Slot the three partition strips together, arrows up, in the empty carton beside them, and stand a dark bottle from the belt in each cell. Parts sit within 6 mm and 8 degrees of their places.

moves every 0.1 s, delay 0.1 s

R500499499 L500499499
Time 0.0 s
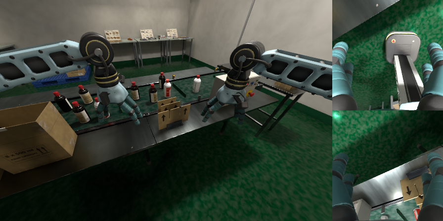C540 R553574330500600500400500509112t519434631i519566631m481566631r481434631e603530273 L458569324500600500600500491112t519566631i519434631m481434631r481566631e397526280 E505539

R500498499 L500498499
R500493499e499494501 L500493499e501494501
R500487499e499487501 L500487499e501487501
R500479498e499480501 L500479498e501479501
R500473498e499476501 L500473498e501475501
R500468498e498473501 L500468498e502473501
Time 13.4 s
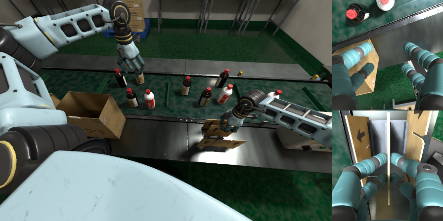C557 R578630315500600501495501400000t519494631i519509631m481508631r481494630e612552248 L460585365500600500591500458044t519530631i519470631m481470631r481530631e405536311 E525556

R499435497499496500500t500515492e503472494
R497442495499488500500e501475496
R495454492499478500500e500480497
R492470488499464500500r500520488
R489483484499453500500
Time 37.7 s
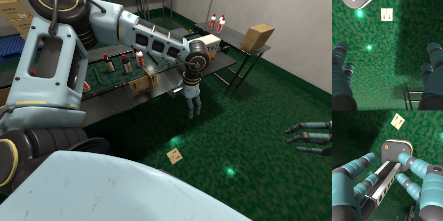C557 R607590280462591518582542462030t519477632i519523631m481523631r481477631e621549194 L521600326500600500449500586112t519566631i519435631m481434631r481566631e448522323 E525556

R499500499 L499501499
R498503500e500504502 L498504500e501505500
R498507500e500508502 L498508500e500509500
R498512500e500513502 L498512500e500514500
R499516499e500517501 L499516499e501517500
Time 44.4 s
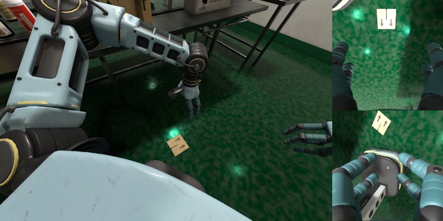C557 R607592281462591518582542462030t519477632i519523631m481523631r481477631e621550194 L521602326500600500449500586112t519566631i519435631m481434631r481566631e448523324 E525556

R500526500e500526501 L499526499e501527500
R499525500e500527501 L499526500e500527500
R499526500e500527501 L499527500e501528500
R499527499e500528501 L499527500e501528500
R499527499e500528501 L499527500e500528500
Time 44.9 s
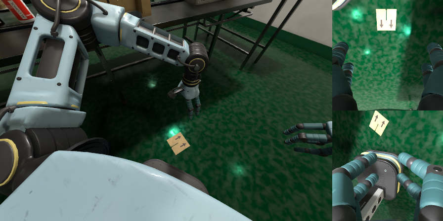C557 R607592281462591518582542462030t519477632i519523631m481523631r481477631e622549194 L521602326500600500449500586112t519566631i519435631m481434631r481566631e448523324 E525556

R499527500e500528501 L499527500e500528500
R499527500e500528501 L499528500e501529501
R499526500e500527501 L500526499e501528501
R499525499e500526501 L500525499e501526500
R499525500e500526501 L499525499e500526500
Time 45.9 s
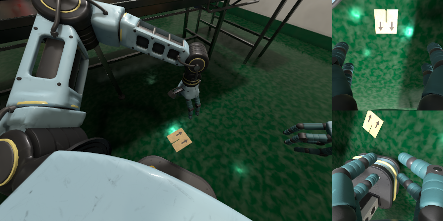C557 R607592281462591518582542462030t519477632i519523631m481523631r481477631e622548195 L521601326500600500449500586112t519566631i519435631m481434631r481566631e448522324 E525556

R500528500e500528501 L500528500e501529501
R499526500e500527501 L500526500e501527500
R499526500e500527501 L500526499e501527500
R499526500e500527501 L499526499e500527500
R500526499e500527501 L499527499e500528500
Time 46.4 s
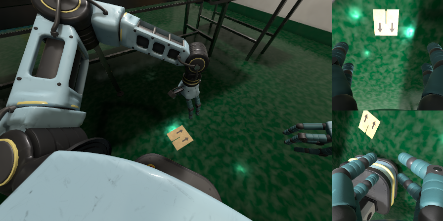C557 R607592281462591518582542462030t519477632i519523631m481523631r481477631e622550195 L521601326500600500449500586112t519566631i519435631m481434631r481566631e448523324 E525556

R500525500e500527501 L499526500e500528500
R499523500e500527501 L499524500e500527500
R499520500e500526501 L500520500e499525499
R499516499e500521501 L500516500e500519500
R499511500e500514501 L500512500e500514500
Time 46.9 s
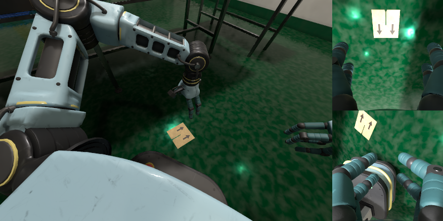C557 R607590281462591518582542462030t519477632i519523631m481523631r481477631e622549195 L521600326500600500449500586112t519566631i519435631m481434631r481566631e448522324 E525556

R499507500e500507501 L499507500
hold
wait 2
Li500499500
Lt500504498i500495498m500495498r500504498
Lt500513494i500486494m500486494r500513494
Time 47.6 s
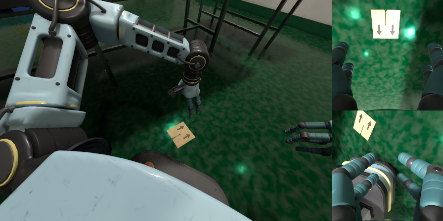C557 R607590281462591518582542462030t519477632i519523631m481523631r481477631e622549195 L521600326500600500449500586112t519566631i519434631m481434631r481566631e448522324 E525556

Lt500522487i500478487m500477487r500523487
Lt500524484i500476484m500476484r500524484
Lr500518486
Li500490492m500490492
Li500496496
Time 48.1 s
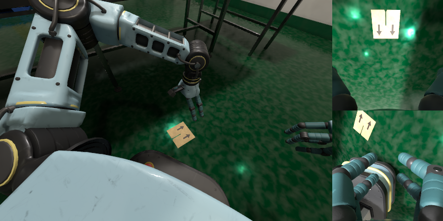C557 R607590281462591518582542462030t519477632i519523631m481523631r481477631e622549195 L521600326500600500449500586112t519592615i519410617m481410617r481590617e448522324 E525556

Lt500501499r500502498
Lt500495503i500505503m500505503r500495503
L500505500t500495504m500506504r500494504
L501512500i500505503
L502525500t500495503i500505503m500505503
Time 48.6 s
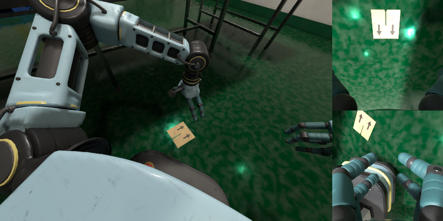C557 R607590281462591518582542462030t519477632i519523631m481523631r481477631e622549195 L521602326500600500449500586112t519590617i519411617m481411617r481587618e448523324 E525556

L503537500t500498502m500503502r500496503
L504551500t500491506i500512508m500512508r500485509
L504560501t500498501i500504503m500504503r500496503
L504567500t500493504i500512507m500512507r500489506
L505569500t500503498i500496497m500496497r500507495
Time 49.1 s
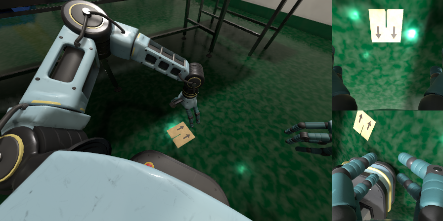C557 R607590281462591518582542462030t519477632i519523631m481523631r481477631e622549195 L523623326499600499449500586112t519583621i519420623m481420623r481578624e455533327 E525556

L505570500i500495496
L505570500
Re500500502 L505570501e518549499
L505568501e513555497
L504563500e509555494
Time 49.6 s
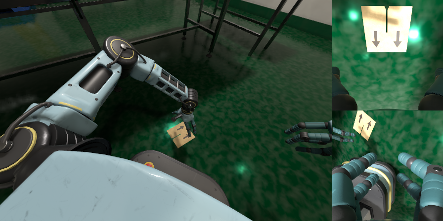C557 R607590281462591518582542462030t519477632i519523631m481523631r481477631e622549195 L525651327499600499449500586112t519586620i519416620m481415620r481584620e463548328 E525556

L503558500
L502550500
L500545500
L500538500
L500531500
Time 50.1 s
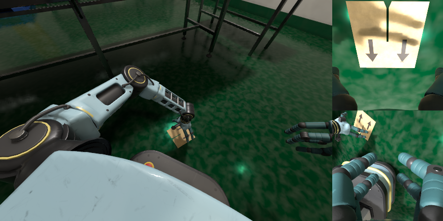C557 R607590281462591518582542462030t519477632i519523631m481523631r481477631e622549195 L526676327499600499449500586112t519586620i519416620m481415620r481584620e469570323 E525556

L500522501
L500515501
L500508500
hold
hold
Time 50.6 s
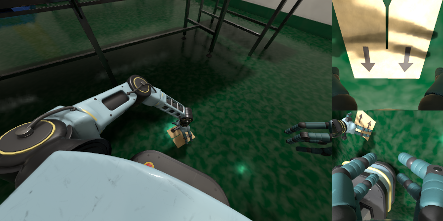C557 R607590281462591518582542462030t519477632i519523631m481523631r481477631e622549195 L527682327500600500449500586112t519586620i519416620m481415620r481584620e471575321 E525556

hold
hold
hold
L499500501
hold
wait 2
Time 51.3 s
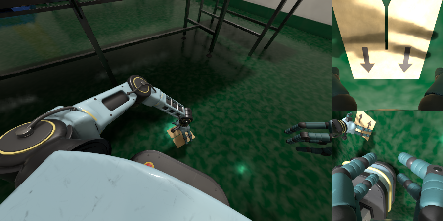C557 R607590281462591518582542462030t519477632i519523631m481523631r481477631e622549195 L526683327500600500449500586112t519586620i519416620m481415620r481584620e471575321 E525556

L500502500
L501505500
L501509499
L502511499
L501512498
L501511498
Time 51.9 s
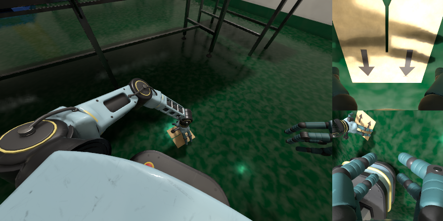C557 R607590281462591518582542462030t519477632i519523631m481523631r481477631e622549195 L527686327500600500449500586112t519586620i519416620m481415620r481584620e472579319 E525556

L500509499501499500500
L500507500
L500505501
L501503500
hold
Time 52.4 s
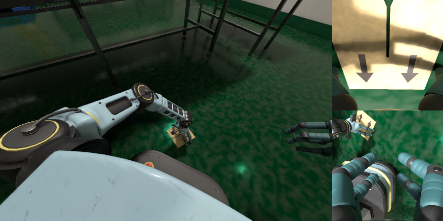C557 R607590281462591518582542462030t519477632i519523631m481523631r481477631e622549195 L527690327500600500448500585112t519586620i519416620m481415620r481584620e473581317 E525556

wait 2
Lt500496501i500506504m500506503r500494504
Lt500490506i500511508m500512508r500489508
Lt500489506i500511507r500489507
Lt500501500i500502501m500502501r500498501
R500499500 L499502500t500496502i500509504m500509504r500491504
